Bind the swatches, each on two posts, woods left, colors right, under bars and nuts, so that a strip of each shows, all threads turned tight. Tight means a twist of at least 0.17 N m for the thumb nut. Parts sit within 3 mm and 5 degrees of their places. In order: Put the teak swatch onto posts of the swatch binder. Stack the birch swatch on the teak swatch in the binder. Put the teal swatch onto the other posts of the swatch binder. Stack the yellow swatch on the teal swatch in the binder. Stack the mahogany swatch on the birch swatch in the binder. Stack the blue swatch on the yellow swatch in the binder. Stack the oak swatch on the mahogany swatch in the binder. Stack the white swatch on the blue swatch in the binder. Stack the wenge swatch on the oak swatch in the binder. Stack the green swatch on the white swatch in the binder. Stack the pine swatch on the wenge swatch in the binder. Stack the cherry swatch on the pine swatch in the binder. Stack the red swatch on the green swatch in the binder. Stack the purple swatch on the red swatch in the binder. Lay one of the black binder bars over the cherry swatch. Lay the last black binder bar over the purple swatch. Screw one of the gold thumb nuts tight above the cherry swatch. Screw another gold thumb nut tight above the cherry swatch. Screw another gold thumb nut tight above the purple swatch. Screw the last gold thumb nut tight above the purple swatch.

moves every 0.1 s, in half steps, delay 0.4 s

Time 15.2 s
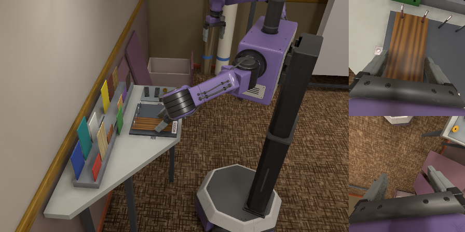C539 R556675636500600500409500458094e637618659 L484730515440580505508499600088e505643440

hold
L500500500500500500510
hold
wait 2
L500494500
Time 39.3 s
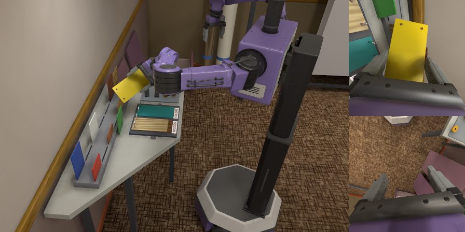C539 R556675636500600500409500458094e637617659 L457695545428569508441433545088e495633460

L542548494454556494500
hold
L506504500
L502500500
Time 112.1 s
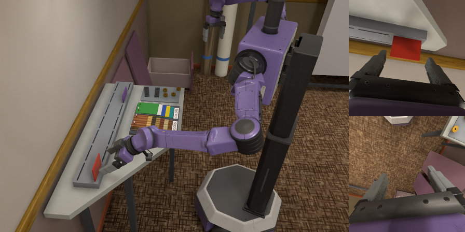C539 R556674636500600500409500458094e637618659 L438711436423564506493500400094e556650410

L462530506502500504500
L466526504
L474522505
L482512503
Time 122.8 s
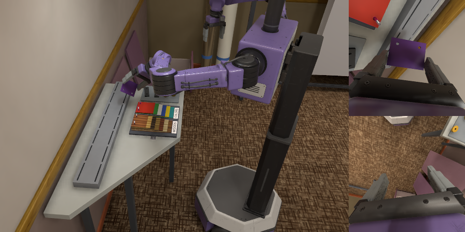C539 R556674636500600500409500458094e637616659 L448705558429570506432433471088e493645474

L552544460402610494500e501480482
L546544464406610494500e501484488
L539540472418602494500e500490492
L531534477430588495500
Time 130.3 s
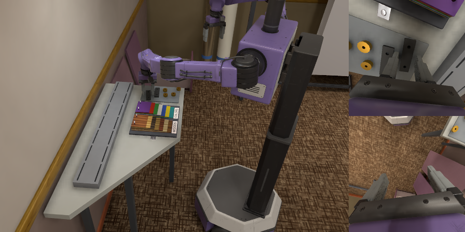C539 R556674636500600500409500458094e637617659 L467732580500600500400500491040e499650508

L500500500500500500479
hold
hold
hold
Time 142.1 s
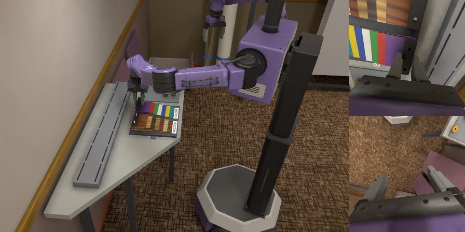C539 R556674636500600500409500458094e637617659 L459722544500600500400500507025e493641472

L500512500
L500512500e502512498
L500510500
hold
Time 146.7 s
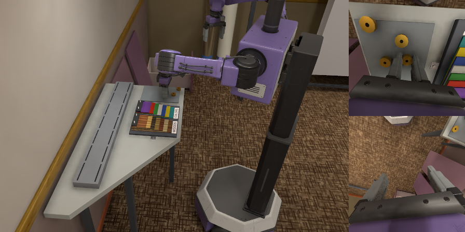C539 R556674636500600500409500458094e637617659 L491734579500600500480500402024e496641505

L500486500
L498474496500498500500
L489462479500488500500e489474473
L478458457500474500500e484472449
L461456428500454500500
L448456404500438500500
L433460379500424500500e487450391
L426462365500414500500e493456380
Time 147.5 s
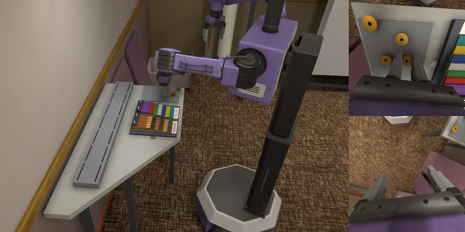C539 R556675636500600500409500458094e637617659 L490730579500600500482500402024e496638503

L421466352500404500500e502466372
L419470344500400500500e512466372
L421478342500398500500e520476377
L423484344500400498500e525484387
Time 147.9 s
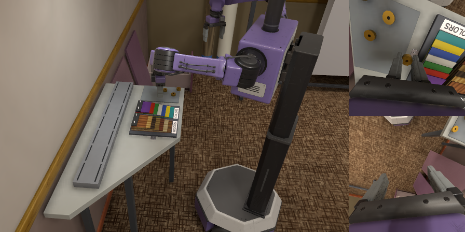C539 R556675636500600500409500458094e637617659 L483723564499600500513501401024e493631490

L430494355500404498500e529492399
L438500367498412498500e528498417
L451510390498426498500e523506437
L464514412498442498500
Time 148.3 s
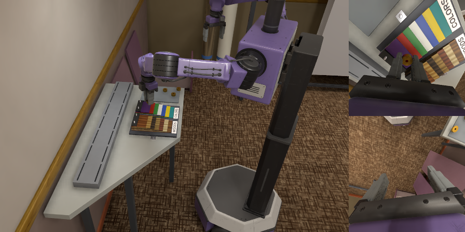C539 R556674636500600500409500458094e637617659 L469718539499600501564501423024e494625468

L478512445498464500500
hold
hold
L500500500500498500500
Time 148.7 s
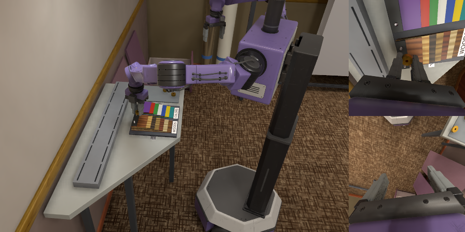C539 R556674636500600500409500458094e637617659 L459717517500600501594500465024e499625453

hold
hold
Le500510496
Le503526486
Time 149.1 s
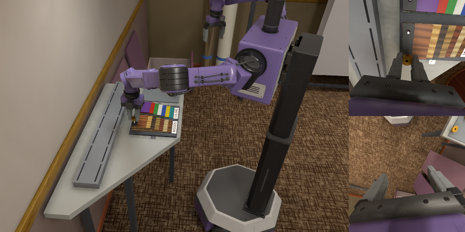C539 R556674636500600500409500458094e637617659 L456719509500600500598500481024e500625449

Le505538480
Le507546476
Le507550478
Le507548480
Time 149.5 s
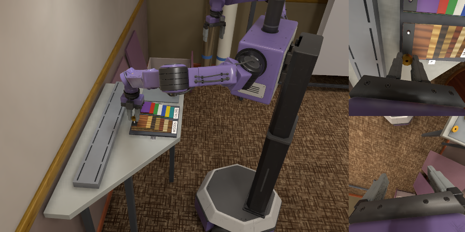C539 R556674636500600500409500458094e637617659 L456719510500600500598500481024e500626449

Re500500500 Le509548484
Le509544486
hold
hold
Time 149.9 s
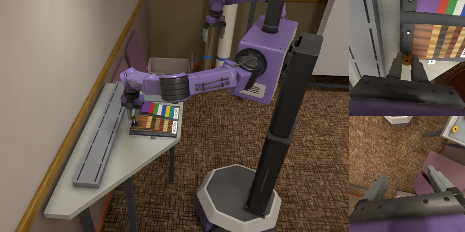C539 R556674636500600500409500458094e637617659 L456719510500600500598500481024e501633446

hold
hold
hold
L502504502500502500500
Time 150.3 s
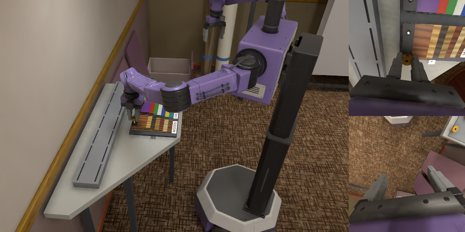C539 R556675636500600500409500458094e637617659 L456719510500600500598500481024e502640444

L502506502500504500500
L502510502
L500512500
L500512500
L502512500
L500512500
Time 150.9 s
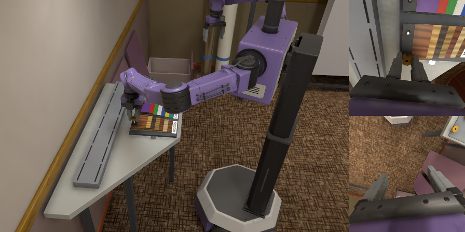C539 R556674636500600500409500458094e637617659 L456720510500600500598500480024e502641444

L500510500
L502508500
L500498500
L502498500
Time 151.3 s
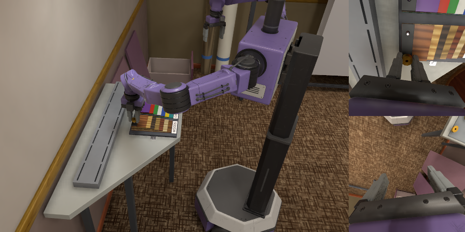C539 R556674636500600500409500458094e637617659 L456722510500600500598500479024e502641444

hold
hold
hold
hold
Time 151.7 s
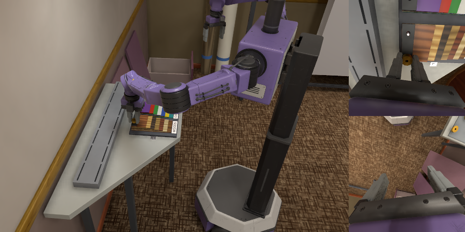C539 R556674636500600500409500458094e637617659 L456723510500600500598500479024e502641445

L502498500500532500490
L502500500500566500500
L502500500500604500500
L502500500500626500500e502512498
L500500500500640500500
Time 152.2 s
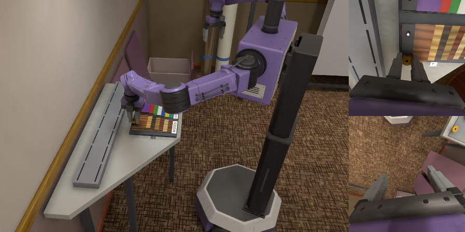C539 R556674636500600500409500458094e637617659 L456723510500600500598500479024e502641445

L500500500500646500500
L500500500500648500500e502510498
L500500500500648500500
L500500500500648500500
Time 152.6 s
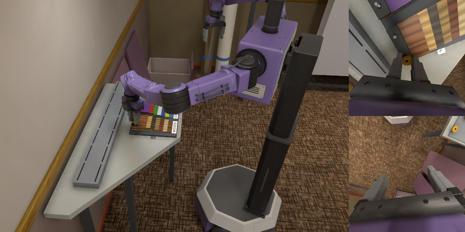C539 R556674636500600500409500458094e637617659 L456723510500600500570500429024e502642445

L500500500500648500500e502508498
L500500500500648500500
L500500500500648500500e504514496
L500500500500646500500
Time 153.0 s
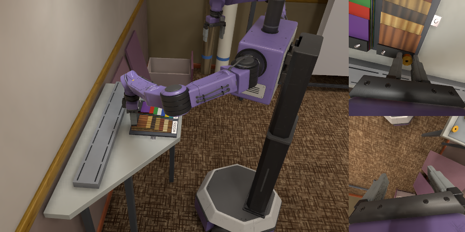C539 R556675636500600500409500458094e637617659 L456723510500600500492500400024e502643444

L500500500500646500500
L500500500500646500500e502510498
L500500500500648500500
L500500500500648500500
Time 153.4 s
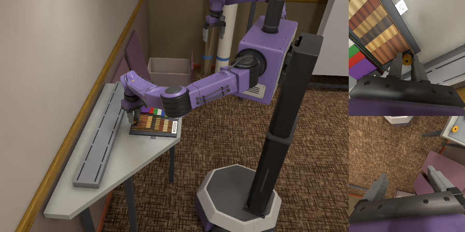C539 R556674636500600500409500458094e637617659 L456723510500600500420500441024e503645444

L500500500500648500500e504508496
L500500500500646500500
L500500500500646502500
L500500500500646502500e504510496
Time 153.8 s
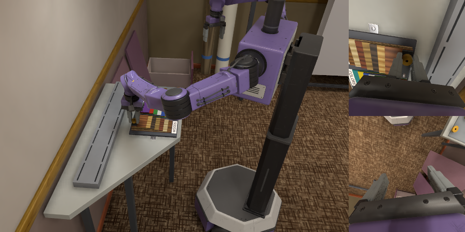C539 R556675636500600500409500458094e637618659 L456723510501600500402500521024e503646444

L500500500500648500500
L500500500500648500500
L502500500500648500500e502506498
L502500500500648500500
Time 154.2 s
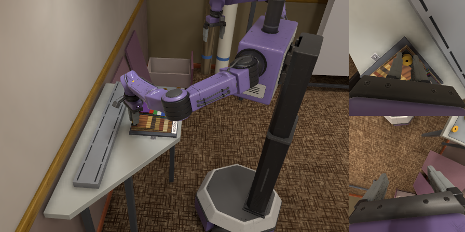C539 R556674636500600500409500458094e637617659 L456723510500600500451500587024e503647444

L502500500500644500500e502512500
L502500500500628500500
L500500500500600500510
L500500500500536500509
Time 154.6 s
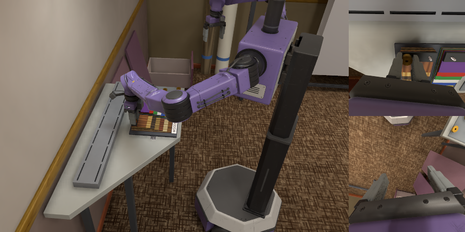C539 R556674636500600500409500458094e637617659 L456723510500600500534500594024e504649443

L500500500500470500500
L500500500500410500500e500498500
L500500500500378500500
L500500500500362500500
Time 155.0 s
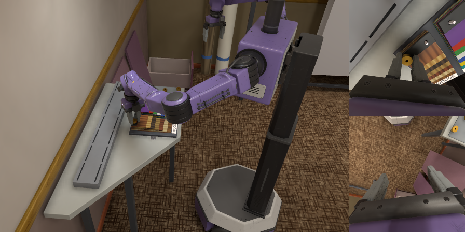C539 R556674636500600500409500458094e637617659 L456723510500600500587500550034e504650443

L500500500500356500500e500494498
L500500500500354500500
L500500500500354500500
L500500500500354500500e498496502
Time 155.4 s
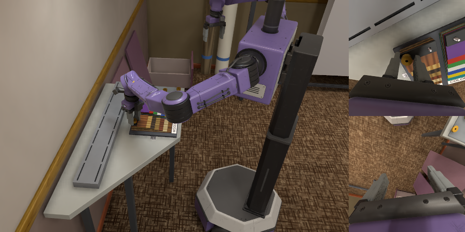C539 R556674636500600500409500458094e637617659 L456723510501600500554500584033e504650443

L500498500500354500500
L500500500500354500500
L500500500500356500500
L500500500500356500500e498494502
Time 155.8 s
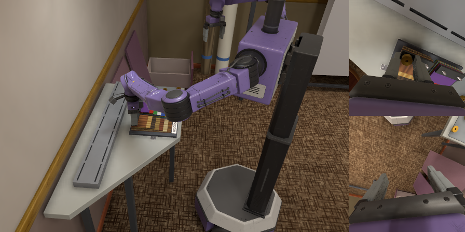C539 R556674636500600500409500458094e637617659 L456723510500600500473500596033e503648443

L500500500500356500500
L502500500500354500500
L500500500500354500500e498494502
L500498500500354500500
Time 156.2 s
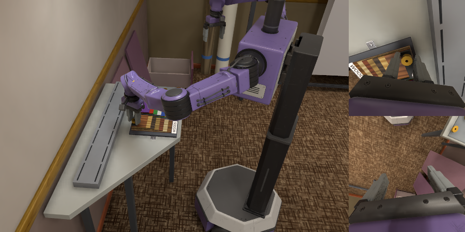C539 R556674636500600500409500458094e637617659 L456723510500600500410500544033e503647443

L500500500500354498500
L500498500500354500500e498492502
L500500500500354500500
L500500500500356500500e500496500
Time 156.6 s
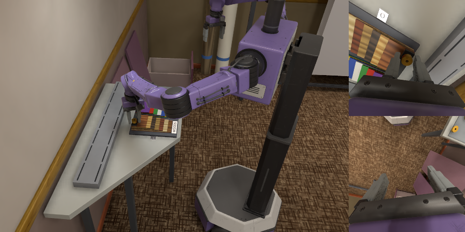C539 R556675636500600500409500458094e637617659 L456723510500600500407500462033e503645444

L500500500502356500500
L500500500502354500500
L500500500500354500500e500496500
L500500500500354500500
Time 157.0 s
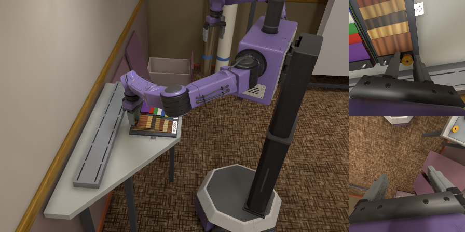C539 R556674636500600500409500458094e637618659 L456723510500600500467500406033e502644444

L500500500500358500500
L500498500500374500500
L502500500500398500500
L500498500500434500500e500500500
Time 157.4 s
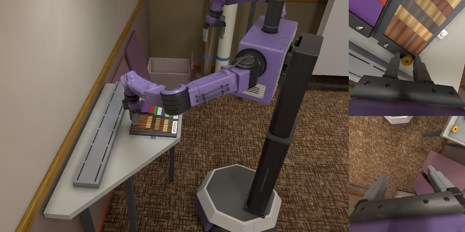C539 R556674636500600500409500458094e637617659 L456723510500600500548500412033e502643444

hold
hold
hold
hold
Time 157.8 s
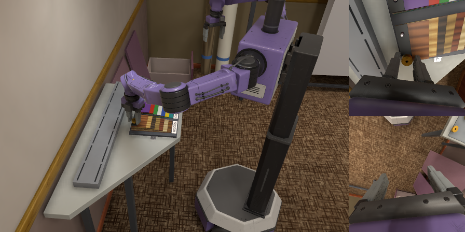C539 R556674636500600500409500458094e637617659 L456723510500600500593500464033e502641445

L502500500500532500481
L502500500500566500500
L500500500500602500500
L500502500500626500500e502510498
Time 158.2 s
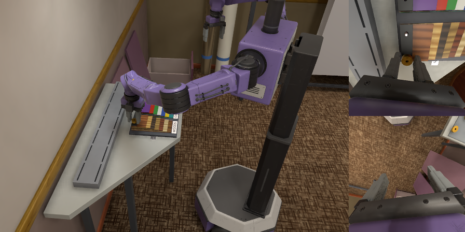C539 R556674636500600500409500458094e637617659 L456723510500600500596500473033e502642445

L500502500500638500500
L500502500500644500500
L500502500500644500500e502508498
L500502500500646500500
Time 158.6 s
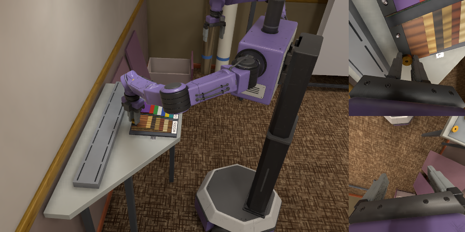C539 R556674636500600500409500458094e637617659 L456723510500600500579500438024e502642445

L500502500500646500500e502512498
L500502500500646500500
L500502500500646500500
L500502502500646500500e504512496
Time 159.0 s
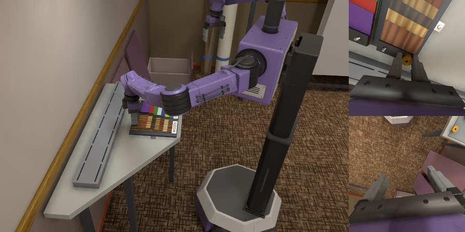C539 R556674636500600500409500458094e637617659 L456723510500600500508500400024e502643444

L500502502500646500500
L500502502500644500500
L500502502500644500500e500510502
L500502502500646500500
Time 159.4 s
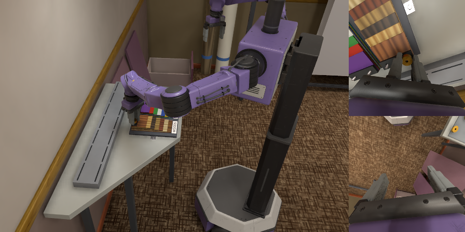C539 R556674636500600500409500458094e637617659 L456723510500600500431500428024e503644444

L500502502500646500500
L502502502500646500500e504510496
L502502502500646500500
L502502502500646500500
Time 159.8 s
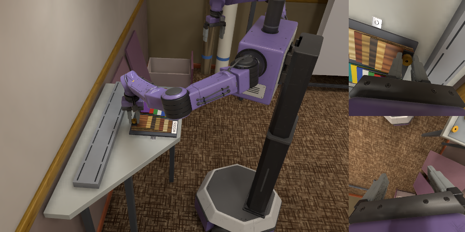C539 R556674636500600500409500458094e637617659 L456723510500600500400500503024e503646444

L502502502500646500500e502510500
L502502502500646500500
L502502502500646500500
L502502500500646500500e504510496
